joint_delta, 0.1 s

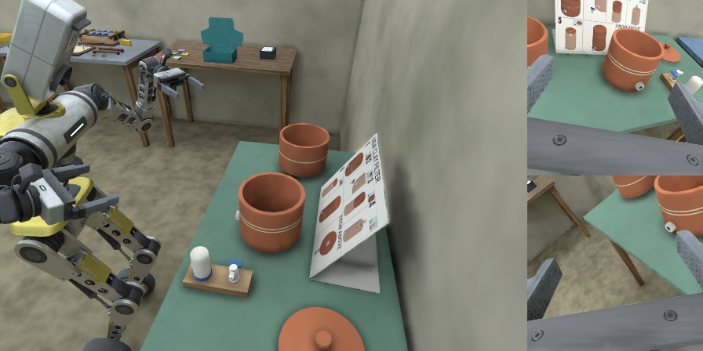R joints 80 125 -66 137 -15 46 -51, 298 -265 1154, 57 77 -29, 75 -63 -21, 110. L joints 12 45 36 140 -95 76 5, 389 262 1160, 80 -56 -21, -56 -83 6, 110. Torso joints 388. Base. Camera 670 -794 1585, -1 80 -60, 100 2 1

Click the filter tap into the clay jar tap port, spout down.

R504506499502503503498500 L500500505504503502502500 B526501530
